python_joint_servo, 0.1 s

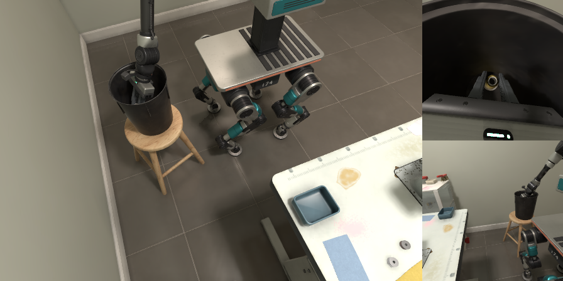R joints 15 90 29 77 43 -18 98, 648 92 573, 47 13 -87, 27 -96 0, 34. Torso joints 207. Camera 539 835 1435, -15 -47 -87, -93 36 -3
arm.servo_j([0.253, 1.578, 0.506, 1.347, 0.757, -0.307, 1.716])
arm.gripper.move(0.034)
torso.move(0.207)

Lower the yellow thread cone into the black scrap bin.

arm.servo_j([0.245, 1.652, 0.508, 1.269, 0.732, -0.296, 1.711])
arm.gripper.move(0.031)
